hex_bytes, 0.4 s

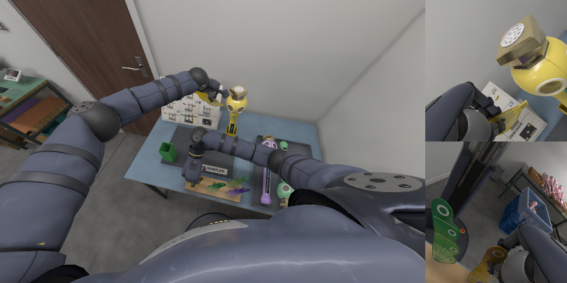R -73 638 205, -6 100 -4, -23 -5 -97, 0, tips 15 41 124, 23 51 125, 8 52 124, -10 40 61, -21 40 55. L -3 467 549, -8 98 16, -48 11 -87, 0, tips 16 -41 124, 21 -52 125, 4 -50 123, -13 -48 121, -28 -50 109. Base. Head -16 57. Camera 810, 0 84 54, 100 0 0

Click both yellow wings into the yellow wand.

7FF80E7CF800800800FF980080080080080080080080080080280E7DF7F88057E4800800800800800800FFF80080080080080080080080080080281D7EC800800800800800800800800
